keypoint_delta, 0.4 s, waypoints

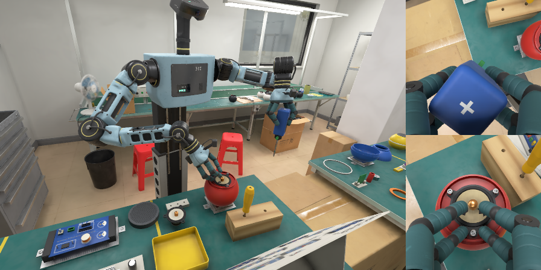R 69 465 622, 64 77 -8, -12 0 -99, 13, tips 19 -14 131, 19 15 131, -19 14 131, -19 -15 131. L 328 283 739, 6 96 -28, -99 3 -10, 30, tips 19 21 129, 19 -24 130, -19 -15 129, -19 12 127. Base. Camera 614, 2 43 90, 100 -4 0

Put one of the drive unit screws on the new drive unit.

R499502500499501492501501510t500505500i500495500m500495500r500505500 L500499500515500502485501499t498478491i500537481m500527485r500477486 B500500500
